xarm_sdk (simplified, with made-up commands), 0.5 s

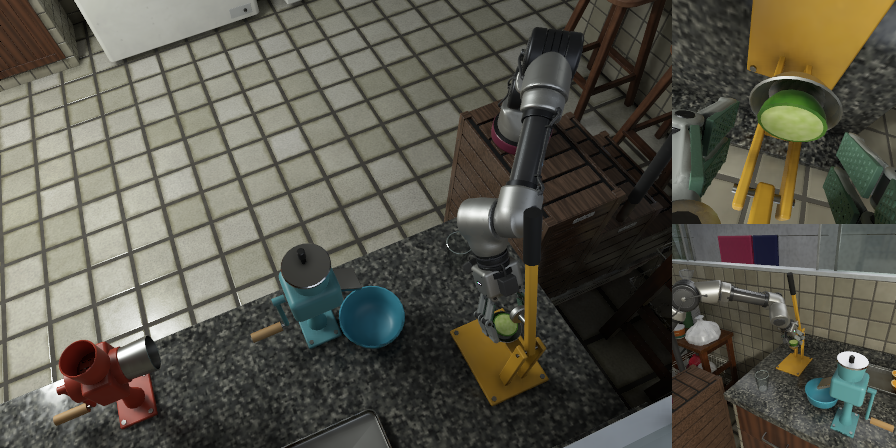R 720 507 181, 0 64 -77, -100 -1 0, 80. Camera 1113 771 1220, -13 -53 -84, -92 38 -10
arm.set_servo_cartesian([720.0, 506.9, 181.5, -179.7, 39.6, -89.2])
arm.set_gripper_position(605)

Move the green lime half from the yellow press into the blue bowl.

arm.set_servo_cartesian([720.0, 506.8, 181.7, -179.7, 39.7, -89.2])
arm.set_gripper_position(370)
